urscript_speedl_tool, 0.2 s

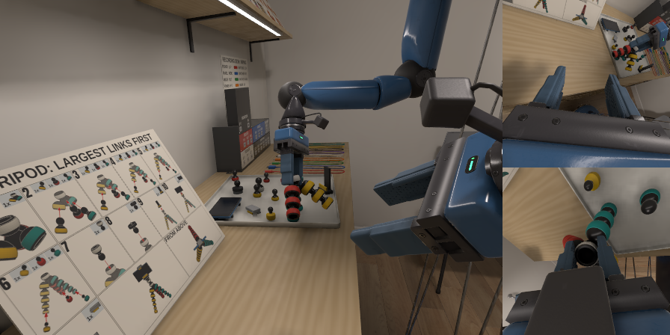R 81 237 714, -10 88 -46, 56 43 71, 33. L 124 143 296, -47 50 73, 59 -43 68, 60. Base. Camera 1167, -2 26 96, 100 8 0

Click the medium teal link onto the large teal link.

speedl(in_tool([0.010, 0.021, 0.045, 0.00, 0.00, 0.00]), a=5) # right
rq_move(255) # right
speedl(in_tool([0.000, 0.000, 0.000, 0.00, 0.00, 0.00]), a=5) # left
rq_move(93) # left
set_base([0.000, 0.000, 0.00])
